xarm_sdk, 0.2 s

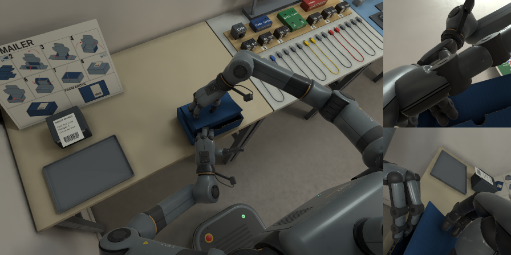R 546 8 978, -4 3 -100, 18 98 2, 41, tips 15 18 124, 26 76 125, 6 76 125, -13 40 66. L 481 17 940, 68 -56 -47, -56 1 -83, 13, tips 125 -19 41, 24 -48 123, 6 -48 123, -14 -43 56. Base. Camera 213 315 1791, 34 -26 -90, -49 -87 7
right.set_servo_cartesian([546.4, 7.9, 977.6, 178.9, -2.8, 169.6])
right.set_gripper_position(366)
right.move_thumb(15.2, 18.1, 123.8)
right.move_index(26.2, 76.1, 125.0)
right.move_middle(5.6, 75.9, 124.6)
right.move_ring(-13.1, 39.9, 66.5)
left.set_servo_cartesian([480.9, 16.9, 940.0, -119.9, -17.8, -119.6])
left.set_gripper_position(115)
left.move_thumb(125.1, -18.7, 41.2)
left.move_index(23.6, -47.9, 123.1)
left.move_middle(5.6, -48.5, 122.9)
left.move_ring(-13.5, -42.7, 56.5)
base.move(0.0, 0.0, 0.0)

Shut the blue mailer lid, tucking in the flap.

right.set_servo_cartesian([545.4, 8.0, 973.0, 178.8, -3.1, 169.1])
right.move_thumb(19.8, 17.9, 124.1)
right.move_ring(-13.2, 39.9, 66.5)
left.set_servo_cartesian([479.3, 16.5, 942.4, -119.7, -17.8, -119.6])
left.set_gripper_position(350)
left.move_thumb(113.2, -5.7, 70.7)
left.move_index(25.1, -65.4, 125.1)
left.move_middle(5.6, -69.5, 124.9)
left.move_ring(-13.6, -39.7, 66.5)
base.move(0.1, 0.0, 0.0)
